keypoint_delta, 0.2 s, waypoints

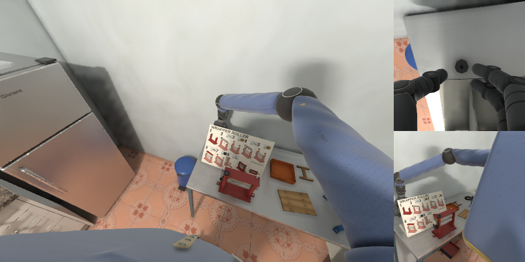R 179 805 744, -1 100 0, 87 0 -50, 40, tips 0 -32 177, 15 30 178, -15 31 178. Camera 878, 0 70 71, 100 0 0

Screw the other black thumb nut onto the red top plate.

R501505500501499492499499508t500500500i500499501m500500500
